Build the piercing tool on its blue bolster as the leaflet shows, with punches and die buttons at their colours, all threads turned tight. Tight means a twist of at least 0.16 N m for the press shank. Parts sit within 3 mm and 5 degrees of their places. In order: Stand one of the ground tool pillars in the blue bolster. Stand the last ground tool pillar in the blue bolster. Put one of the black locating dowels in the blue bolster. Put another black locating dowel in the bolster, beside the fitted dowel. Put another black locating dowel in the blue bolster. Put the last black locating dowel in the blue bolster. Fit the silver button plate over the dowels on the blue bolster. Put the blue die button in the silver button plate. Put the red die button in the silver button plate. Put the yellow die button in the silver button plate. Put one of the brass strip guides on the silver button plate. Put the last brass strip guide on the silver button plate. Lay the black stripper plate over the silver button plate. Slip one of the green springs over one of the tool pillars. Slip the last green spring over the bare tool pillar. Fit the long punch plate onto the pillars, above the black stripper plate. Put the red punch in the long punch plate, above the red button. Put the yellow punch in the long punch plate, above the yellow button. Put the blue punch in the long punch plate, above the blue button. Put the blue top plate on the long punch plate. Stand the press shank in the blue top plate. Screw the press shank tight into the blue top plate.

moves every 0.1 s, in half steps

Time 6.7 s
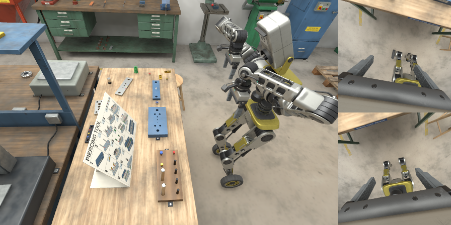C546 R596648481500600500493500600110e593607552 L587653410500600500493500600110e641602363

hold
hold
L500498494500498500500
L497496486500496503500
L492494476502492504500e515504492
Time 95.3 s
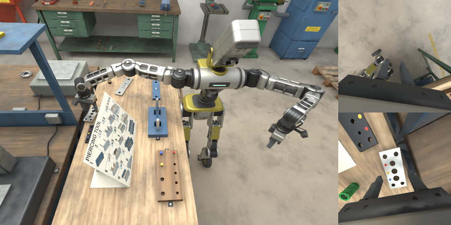C546 R384718456500600500401500513068e450648482 L641687382501600500436500423029e693641431

R500538500
R501536499
R500530497
R499526499
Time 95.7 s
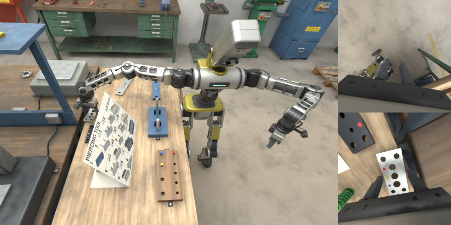C546 R385726456500600500401500513068e450651480 L641687382501600500436500423029e693641431

R500522500
R500512500
hold
hold
R500500500
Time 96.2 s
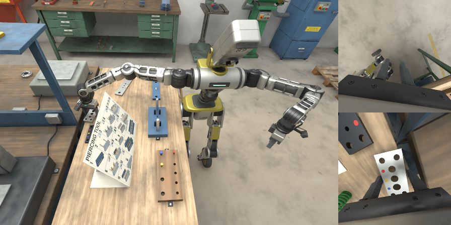C546 R384728455500600500401500513068e450653479 L641687382501600500436500423029e693641431

R500500500497500500460
R500500500497500500460
R500500500500500500460
R500500500500500500490
R500500500500500500490
R500500500500500500490
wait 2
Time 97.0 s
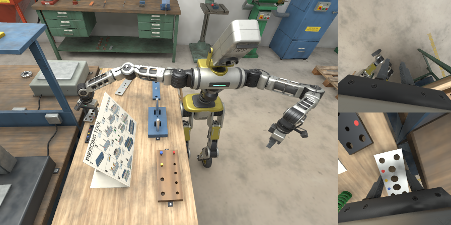C546 R384728455500600499401500513058e450653479 L641687382501600500436500423029e693641431

hold
hold
R500486500
R501472501
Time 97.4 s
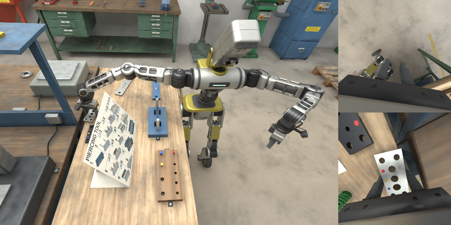C546 R384727455500600500401500512058e450652480 L641687382501600500436500423029e693641431

R506456503
R514448505500498500500
R529442507500496500500
R544446511500494500500
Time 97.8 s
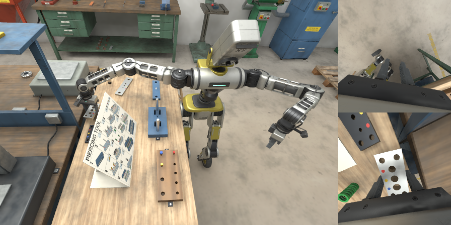C546 R387718456500600500401500511058e451647486 L641687382501600500436501423029e693641431

R543456509500494500500
R531470507500494500500
R517482502
hold
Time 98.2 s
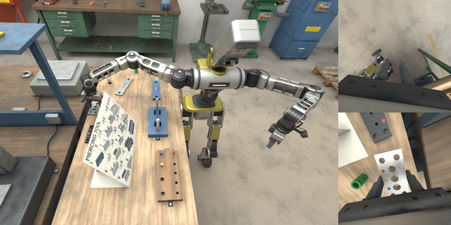C546 R394712458500600500400500507058e455643494 L641687382501600500436501423029e693641431

hold
hold
B496500500
B486500500
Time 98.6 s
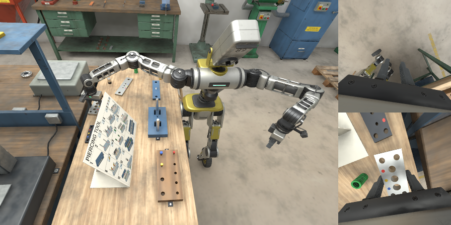C546 R394712458500600500400500507058e455643495 L641688383501600500436501423029e693641431

B471500500
R500494506 B457500500
B447500500
B441500501
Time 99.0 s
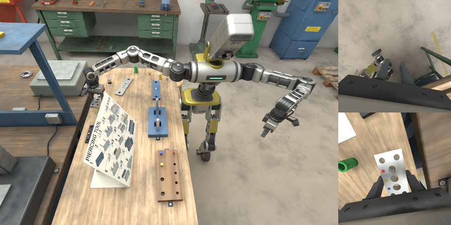C546 R392712478500600500400500507058e453643511 L639687402501600500436501423029e692641447

B441500501
B445500501
B454500500
B466500500
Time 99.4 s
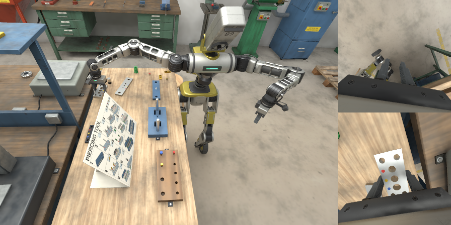C546 R390712500500600500400500507058e451643534 L637687425501600500436500423029e690641471

B480500500
hold
hold
hold
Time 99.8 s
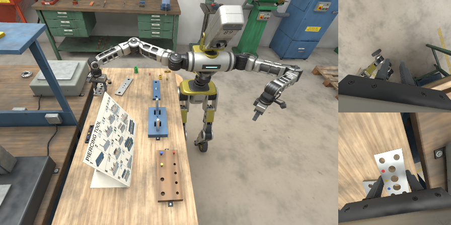C546 R390712502500600500400500507058e451643539 L637687427501600500436500423029e689641476

hold
hold
hold
hold
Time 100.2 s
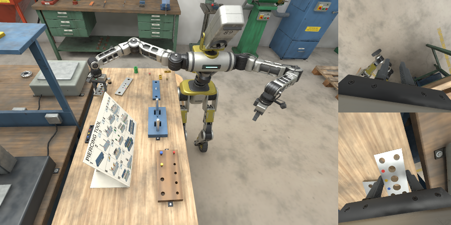C546 R390712502500600500400500507058e451643539 L637687427501600500436500423029e689641476

R501480501
R501462501
R503438500
R507420495
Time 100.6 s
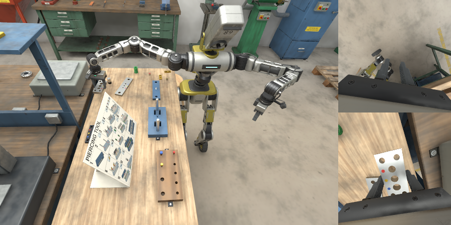C546 R390704502500600500400500507058e451641540 L637687427501600500436501423029e689641476

R523408486
R544412478500498500500
R569436463500496500500
R586464454500496500500
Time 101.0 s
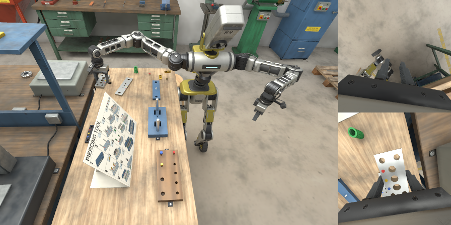C546 R401689496500600500400500505058e455634544 L637687427501600500436500423029e689641476

R594484448499496499500
R597492448499496499500
R598496446
R598496446500496500500
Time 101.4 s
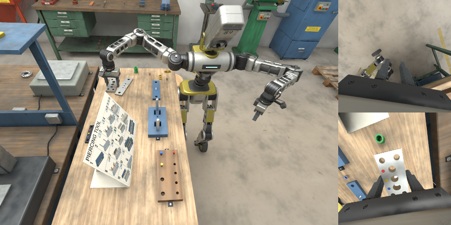C546 R421689485499600500400499503058e458631548 L637687427501600500436501423029e689641476

R595496446499496499500
R595494446499496499500
R598494446499496499500
R598496446500496500500
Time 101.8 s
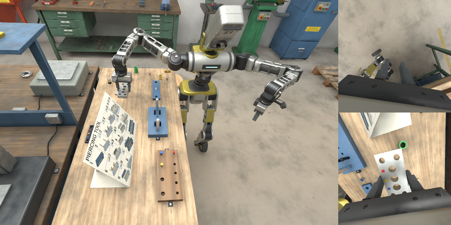C546 R441688474499600500400499500058e457629545 L637687427501600500436501423029e689641476

R598496446499496499500
R597496445500496497500e473512453
R595496446500496497500
R597496448500496500500
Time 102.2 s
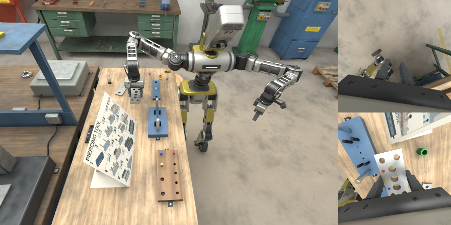C546 R462689463500600501400500497058e452631536 L637687427501600500436501423029e689641476

R597496448500496500500
R597494448499496499500
R595496446499496499500
R594500448499496499500
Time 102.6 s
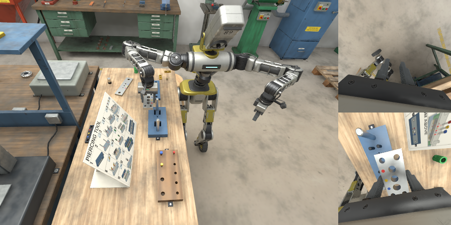C546 R482689452499600500400499495058e446637516 L637687427501600500436500423029e689641476

R586522454499496499500
R569546463500496500500
R540566480
R514570494
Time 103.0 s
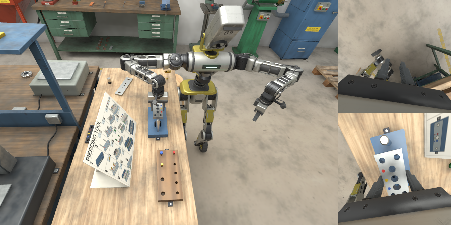C546 R494700445499600500400499493058e445650497 L637688427501600500436501423029e689641476

R500556500
R499536501
R499516501
hold
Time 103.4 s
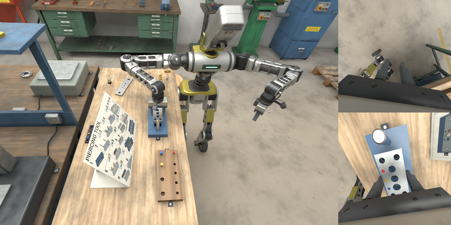C546 R494708445500600500400500492058e445650498 L637687427501600500436500423029e689641476

hold
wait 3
R499492499
hold
hold
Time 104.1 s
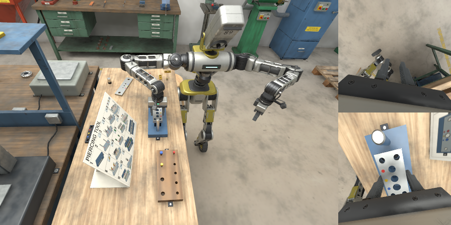C546 R494708445500600500400500492058e445650498 L637687427501600500436500423029e689641476

hold
R503496500
R503500500
R501504501
R501506501
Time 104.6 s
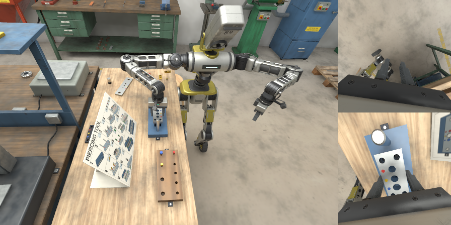C546 R494709445500600500400500492058e445651497 L637687427501600500436500423029e689641476

R501506501
R501506501
R500504500
R500504500
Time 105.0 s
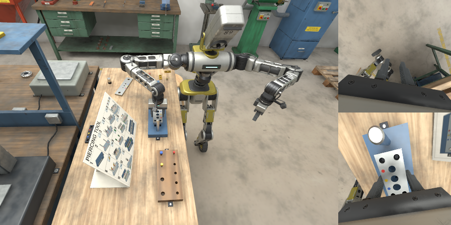C546 R494712445500600500400500492058e445651497 L637687427501600500436500423029e689641476

R500504500
R501506501
R501506501
R500506500
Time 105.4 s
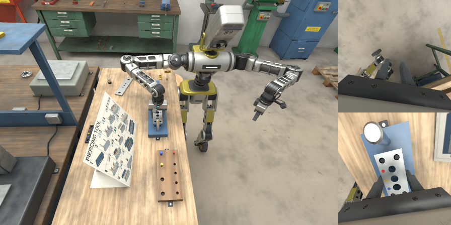C546 R494714445500600500400500492058e445651497 L637687427501600500436500423029e689641476

R500504500
R500504500
R501504501
R501506501
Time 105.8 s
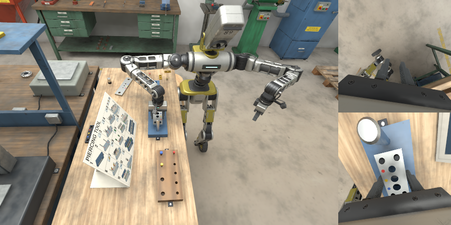C546 R494716445500600500400500492058e445652497 L637687427501600500436500423029e689641476

R500506500
R500504500
R500504500
R500504500
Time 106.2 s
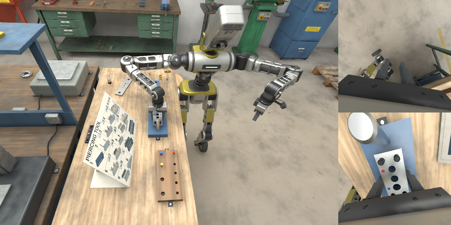C546 R494718445500600500400500492058e445652497 L637687427501600500436500423029e689641476

R500506500
R500504500
R500502500
hold
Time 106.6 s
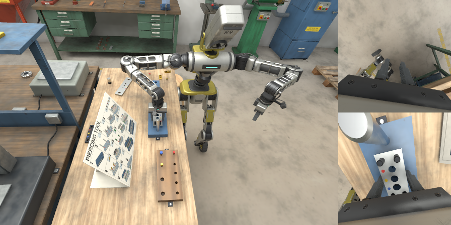C546 R494720445500600500400500492058e445652497 L637687427501600500436500423029e689641476

hold
R500502500501500501511
R500498500
R501486501
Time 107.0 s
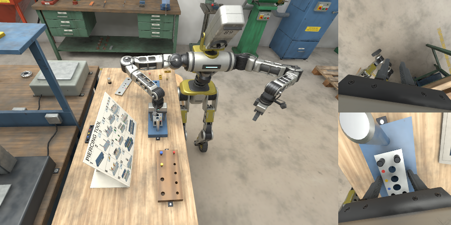C546 R494719445499600500400499492069e445653497 L637688427501600500436500423029e689641476

R501472501
R501458501
R504450498501496499494
R524448492501486499500
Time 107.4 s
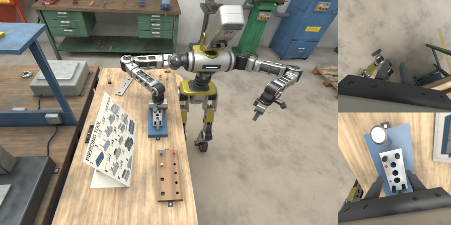C546 R495710445500600500400500490063e445651497 L637687427501600500436500423029e689641476

R546450482500474500490
R565450473500464500500e525554420
R577446470500458500492e537548401
R582444467500454500500e548534392
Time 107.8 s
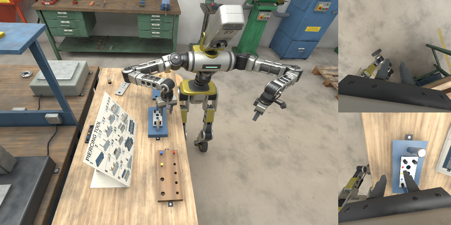C546 R509699439500600500407500464046e450661482 L637688427501600500436500423029e689641476

R579444467500454500494e555510396
R572450471500460500500e553484413
R558458478500466500500e544470434
R542470484500476500500e528474458
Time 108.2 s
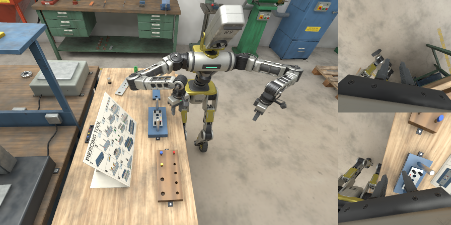C546 R523689433500600500421500439040e461659463 L637687427501600500436500423029e689641476

R528482490499486499500e522482474
R514490494499494499500e507492490
R504496498500498500497
hold
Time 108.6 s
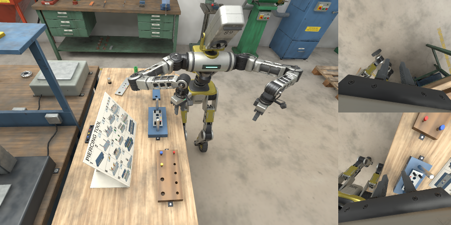C546 R526687433500600500423500436037e463657459 L637687427501600500436500423029e689641476

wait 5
R499502499
hold
hold
hold
B503500501
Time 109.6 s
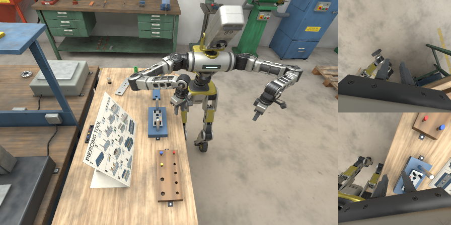C546 R526687432500600500423500436037e463657459 L637687427501600500436500423029e689641476

B511500503
R501500499 B523500507
B535500510
B546501514
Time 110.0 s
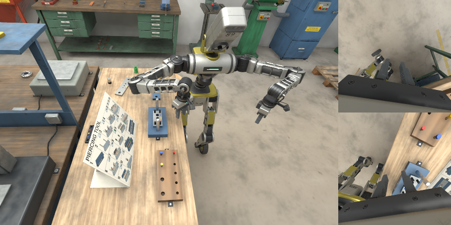C546 R528687423500600499425500434037e465657449 L639687420501600500437500422029e691641470

B554501516
B561501518
B565501519
B566501520
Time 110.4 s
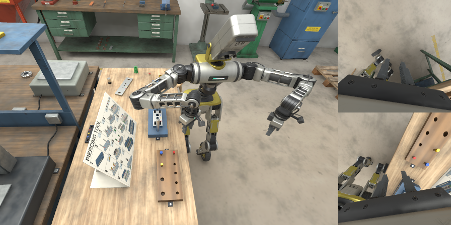C546 R537687396500600500428500431037e473657418 L648687399501600500442500419029e697641451

R501500499 B565501520
B563501519
B558501517
B550501515
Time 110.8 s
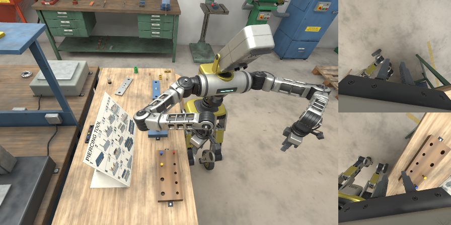C546 R548687367500600500432500427037e482657386 L658688376500600500446500416029e704641431

B541501513
B531500510
B519500506
hold
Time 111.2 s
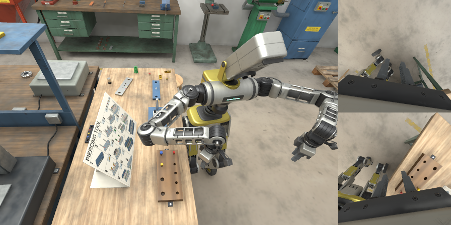C546 R554687352500600500434500425037e488657369 L664688365500600500449501414029e708641421

B500500496
B498500489
B498500481
B498500474
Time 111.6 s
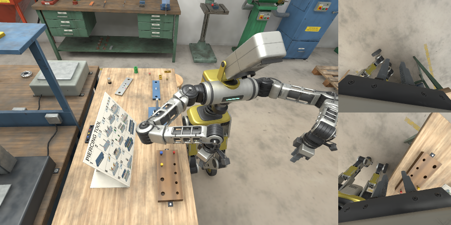C546 R551687354500600500432500427037e486657373 L662688363500600500446500416029e707641418

R499500501 B498500468
B497500461
L499500499 B496500454
R499500501 B495500448
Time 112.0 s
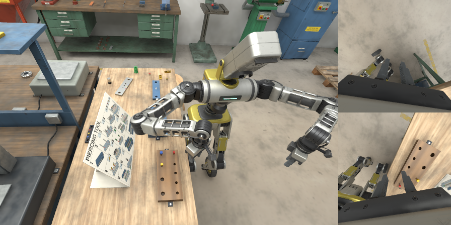C546 R540687360500600500424500435037e477657386 L651688357501600500437500422029e702641406

B495501443
B495501437
R500500500 L500500500 B494501432
L499500499 B493500428
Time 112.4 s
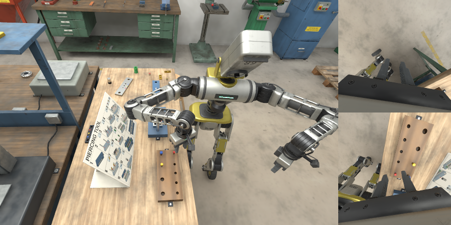C546 R523687372500600500414500450037e466657409 L632688348501600500424500435029e691641388

B493500424
R499500501 B493500421
B493501418
B492501416
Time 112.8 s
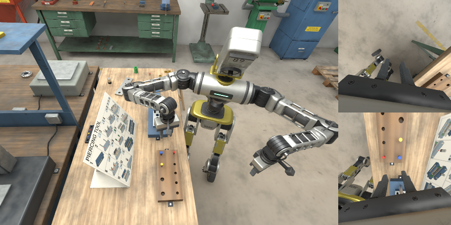C546 R505687392500600500404500471037e458657441 L605688344501600500411501454029e672641368

B492501415
B492500414
B493500414
B492501415
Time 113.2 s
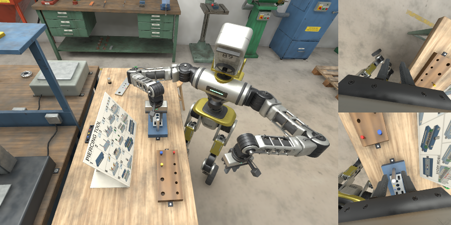C546 R492687418500600500400500496037e459657477 L577687345501600500402501478029e648641352

R500500500499500499500 B492501416
B492501417
R500500500500500500500 B493500420
B493500423
